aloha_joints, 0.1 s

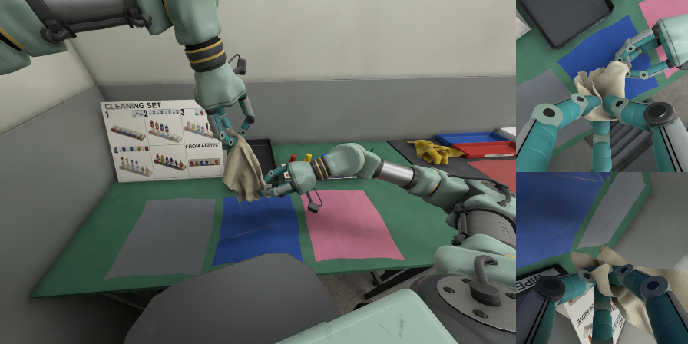R joints 49 68 -53 127 -83 48 132, 413 -139 123, 21 87 -45, 10 44 89, 1, tips 0 -8 148, 8 5 147, -6 4 148. L joints 122 8 -91 84 -90 102 -58, 445 -79 294, 3 -21 -98, -25 -95 19, 1, tips 0 9 146, 7 -5 145, -7 -5 144. Torso joints 265. Base. Head -17 43. Camera 104 -27 506, 70 -22 -68, -30 -96 0
[2.121, 0.133, -1.584, 1.469, -1.567, 1.772, -1.012, 0.01, 0.000, 0.009, 0.146, 0.007, -0.005, 0.145, -0.007, -0.005, 0.144, 0.864, 1.190, -0.918, 2.224, -1.447, 0.831, 2.297, 0.01, 0.000, -0.008, 0.148, 0.008, 0.005, 0.147, -0.006, 0.004, 0.148, 0.265, 0.000, 0.000, 0.000, -0.300, 0.750]

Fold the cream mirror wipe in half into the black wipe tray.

[2.127, 0.143, -1.597, 1.481, -1.569, 1.784, -0.905, 0.00, 0.000, -0.001, 0.140, -0.006, 0.003, 0.137, 0.003, 0.001, 0.138, 0.957, 1.201, -0.942, 2.234, -1.523, 0.953, 2.340, 0.27, 0.000, 0.021, 0.128, -0.024, -0.014, 0.118, 0.029, -0.017, 0.116, 0.265, 0.000, 0.000, 0.000, -0.302, 0.750]
